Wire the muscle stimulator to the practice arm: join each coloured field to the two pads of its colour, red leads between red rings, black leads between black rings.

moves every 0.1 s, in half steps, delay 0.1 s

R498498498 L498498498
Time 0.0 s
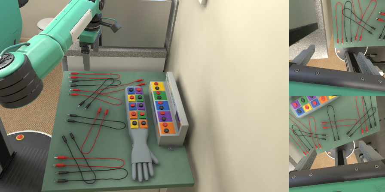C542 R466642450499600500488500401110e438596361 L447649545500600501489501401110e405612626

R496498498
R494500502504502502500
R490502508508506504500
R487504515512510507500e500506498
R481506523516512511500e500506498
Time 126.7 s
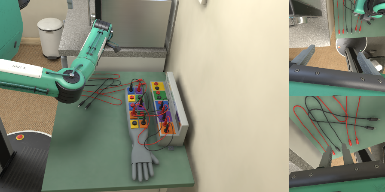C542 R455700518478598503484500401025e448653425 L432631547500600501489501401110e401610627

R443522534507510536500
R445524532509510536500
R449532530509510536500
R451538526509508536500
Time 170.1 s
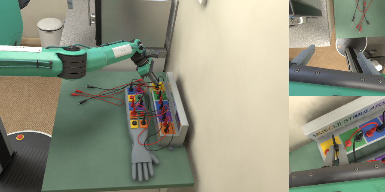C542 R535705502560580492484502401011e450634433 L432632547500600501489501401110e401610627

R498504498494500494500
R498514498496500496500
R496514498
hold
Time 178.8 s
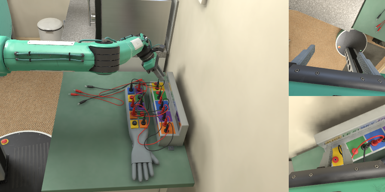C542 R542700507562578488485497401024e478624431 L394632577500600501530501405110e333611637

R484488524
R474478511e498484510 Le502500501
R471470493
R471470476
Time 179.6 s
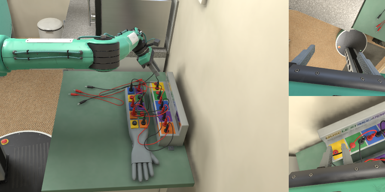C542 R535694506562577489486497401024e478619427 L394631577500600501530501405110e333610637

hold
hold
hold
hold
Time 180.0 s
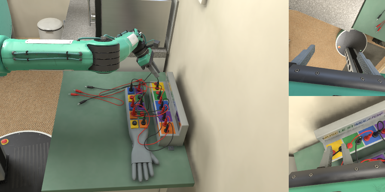C542 R535694505562578489485497401024e478619426 L394632577500600501530501405110e333611637

R508504486500500500496
R515510478
R514518480e501508498
R511526489
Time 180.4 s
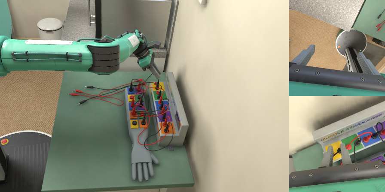C542 R537695502562577488485497401020e479620424 L394631577500600501530501405110e333610637

R505532498
R498534499
R496520499
hold
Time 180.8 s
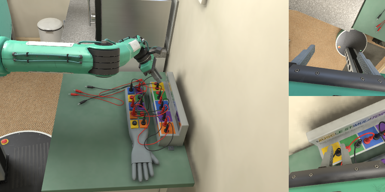C542 R538701501562578488485497401020e479622425 L395632577500600501530501405110e333611637

hold
hold
hold
R499500497500500500490
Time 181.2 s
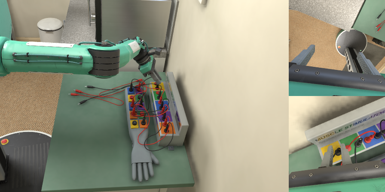C542 R538702501562577488485497401020e479623425 L394631577500600501530501405110e333611637

R499500497500500500490
R498500499500500500492
R499498497502500501495
R499498497
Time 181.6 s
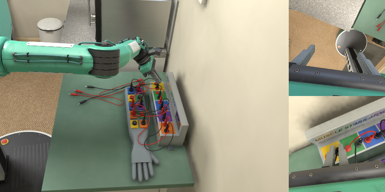C542 R538702501562577488485497401009e479623425 L394631577500600501530501405110e333610637

hold
hold
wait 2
R500500500500500500500
R498506499
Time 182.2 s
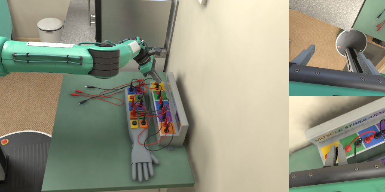C542 R538702501562578489485497401007e479623425 L394631577500600501530501405110e333611637

R498518499
R498528499
R499534497
R497536497
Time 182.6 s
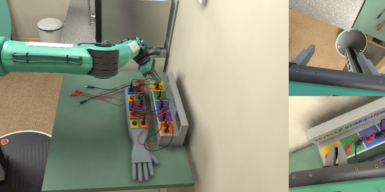C542 R538703501563577488485497401008e479624425 L394631577500600501530501405110e333610637

R497538497
R497540497
R497542497
R497536497e500510511
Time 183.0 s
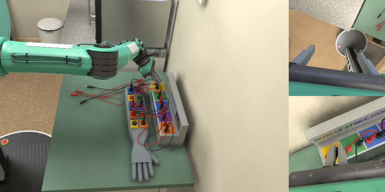C542 R538704501564576489485498401007e479625426 L394631577500600501530501405110e333610637

R497524497
R497514497
R497506497
R497502497
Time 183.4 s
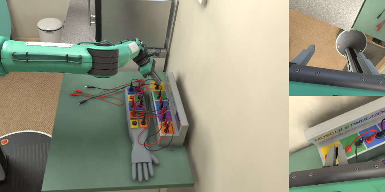C542 R538704501564576488485497401008e479624426 L394632577500600501530501405110e333611637

hold
hold
hold
hold
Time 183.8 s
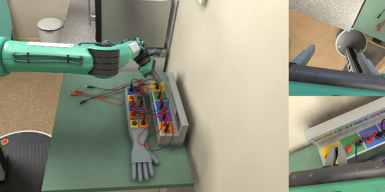C542 R538703501563577488485497401007e479623425 L394631577500600501530501405110e333611637

R496504499501500503518
hold
hold
hold
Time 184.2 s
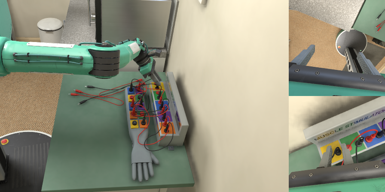C542 R538704501562578489486497401025e479624425 L394631577500600501530501405110e333610637

R491484496
R478464500501502503500
R461448502502502512500
R444446501505502526500
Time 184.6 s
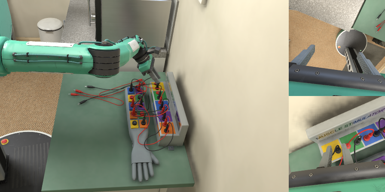C542 R536701502561578489485497401025e479622424 L394631577500600501530501405110e333610637

R431452500506504533500e499472480
R423464499507506537500e500482485
R416478501508506540500e500492485
R414488500508504540500
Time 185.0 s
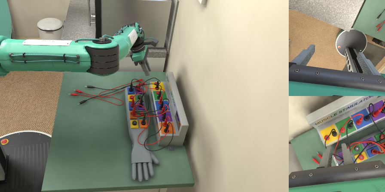C542 R521691502540591491482498402025e478616420 L394631577500600501530501405110e333610637

R413494498509504538500
R411498497509504538500
R413502496509506538500e500518483
R413506496509504538500e500524483
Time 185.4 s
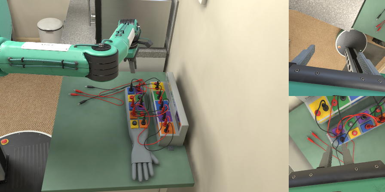C542 R503690503514599496480499402025e478618415 L394631577500600501530501405110e333610637

R413510498509504538500e499528480
R413514498509504538500e499534480
R413520496510504539500e498538482
R417522497510506539500e496546477
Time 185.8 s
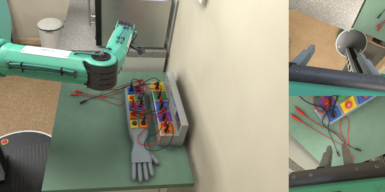C542 R487692502491600501477499403025e478623410 L394632577500600501530501405110e332610637

R420524496510506539500
R419530498511504537500
R420534496511504537500
R421536499511504537500
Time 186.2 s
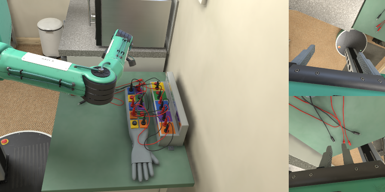C542 R468698502461592510473500404025e477633405 L394632577500600501530501405110e333610637

R425542498511504537500
R428546497511504537500e485564488
R436552498511504537500
R444562501512504535500
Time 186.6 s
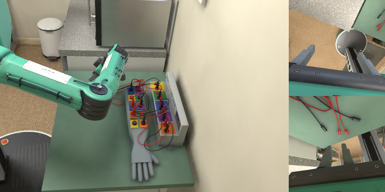C542 R453707502439577518471500404025e474646401 L394632577500600501530501405110e333610637

R458562503511504532500
R471556502510502528500
R485540500508502518500
hold
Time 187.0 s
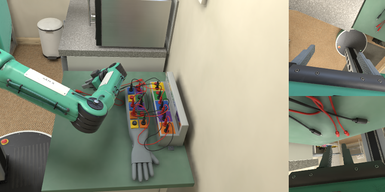C542 R445720503424560525468500405025e470661401 L394631577500600501530501405110e333610637

hold
R499498497500500500500
hold
R491504501
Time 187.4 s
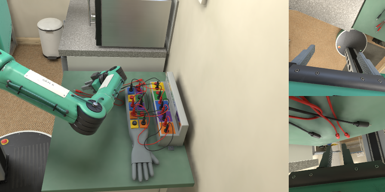C542 R444721503423559526468500405025e468663401 L394631577500600501530501405110e333610637

R476512506
R465524507
R462532509
R469534507
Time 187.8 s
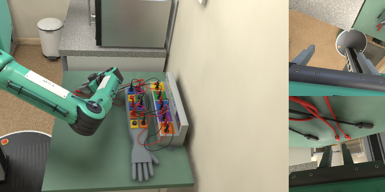C542 R440724504423559526468500405025e468666402 L394631577500600501530501405110e333611637

R481532503e495514513
R492524499e498506510
R496512499
hold
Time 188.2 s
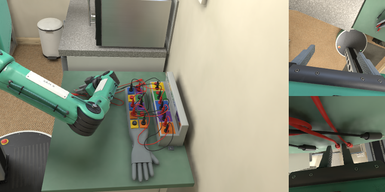C542 R436731506423559526468500405025e466669404 L394631577500600501530501405110e333610637

hold
R498500499500500500475
hold
hold
hold
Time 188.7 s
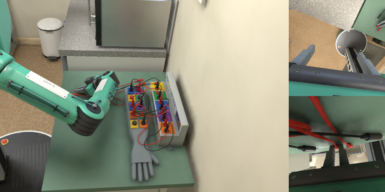C542 R436731506423559526468500405011e466669404 L394632577500600501530501405110e333610637

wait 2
R501466498497498490500
R508434497495494481500
R529412497493492474500
R548414493490492470500
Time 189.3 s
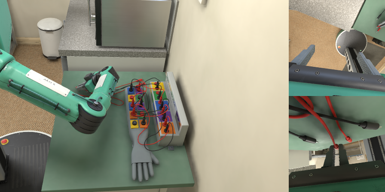C542 R437724506427564523470500405011e469664403 L395631577500600501530501405110e333610637

R568422491490490466500e532412513
R582436488491490464500e526416515
R589444488493490465500e520424514
R591446487493490465500
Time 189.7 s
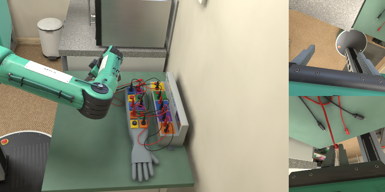C542 R450709504443581514476500403011e475646405 L394632577500600501530501405110e333611637

R591448487493488463500
R589450488493490463500
R589450488493490463500
R589452486495490464500
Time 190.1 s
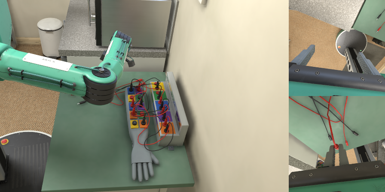C542 R468699502462592507483500401011e478633407 L394631577500600501530501405110e333610637

R591458487495490464500e503448508
R592464485496490462500e501452507
R594472486498490462500e500464504
R594480486498490462500e499472502
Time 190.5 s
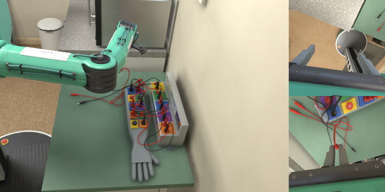C542 R489689500490599501491500400011e478622408 L394631577500600501530501405110e333610637

R595488484498490462500
R597490485500490461500
R595494484500490463500
R595498484501490464500
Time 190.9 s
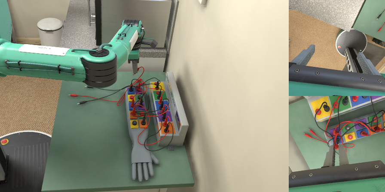C542 R510687497516599500499500400011e478618407 L394632577500600501530501405110e333611637

R595504484502492462500e500500496
R588516484502492462500e500504496
R572542488502490462500
R549568490503490465500
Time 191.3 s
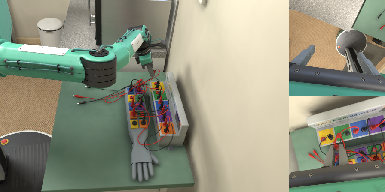C542 R529688494542591502505500400011e478617406 L394631577500600501530501405110e333610637

R524574494504492474500
R506562496504496484500
R496536499503498493500
hold
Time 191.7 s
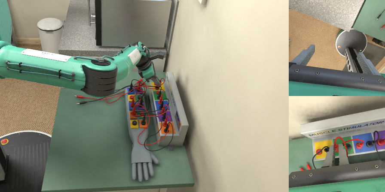C542 R537701493558581506511500401011e478626405 L395631577500600501530501405110e333610637

R496500499500500500500
hold
hold
hold
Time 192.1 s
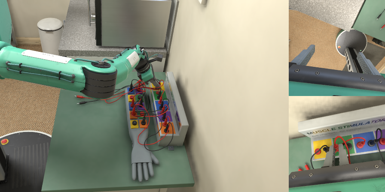C542 R536703493559581507511500401011e478627405 L394631577500600501530501405110e333610637

R501486496e501488503
R508474497
R517476500
R525490503
